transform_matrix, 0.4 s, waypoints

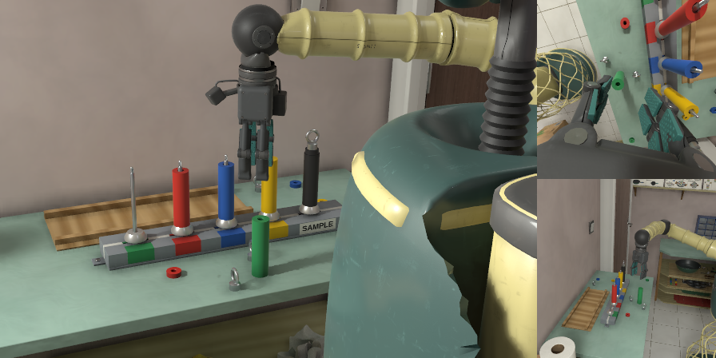R 649 17 208, 1 0 -100, 87 -49 1, 56. Base. Camera -543 507 709, 85 -37 -38, -39 -92 2
matrix: 0.490 0.872 0.012 0.649 0.872 -0.490 0.000 0.017 0.006 0.010 -1.000 0.208; gripper: 0.056
base: 0.000 0.000 0.000

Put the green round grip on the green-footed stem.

matrix: 0.499 0.867 0.002 0.628 0.867 -0.499 0.001 0.015 0.002 0.001 -1.000 0.143
base: 0.000 0.000 -0.001
